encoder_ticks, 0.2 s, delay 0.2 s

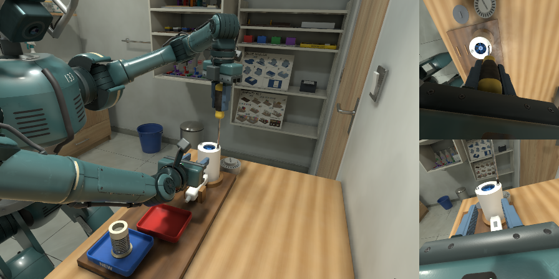R joints 99 13 -126 93 -117 -28 30, 438 158 153, -1 99 -17, 100 1 -1, 46. L joints 116 49 -94 92 108 -105 -70, 465 259 290, 0 -1 -100, 91 -42 0, 29. Torso joints 364. Base. Camera 691 -402 508, -32 84 -43, 93 37 3
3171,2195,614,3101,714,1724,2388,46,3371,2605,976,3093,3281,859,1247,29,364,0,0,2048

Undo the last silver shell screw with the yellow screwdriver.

3170,2194,614,3099,713,1724,2389,46,3402,2601,924,3091,3300,884,1873,18,365,0,0,2048
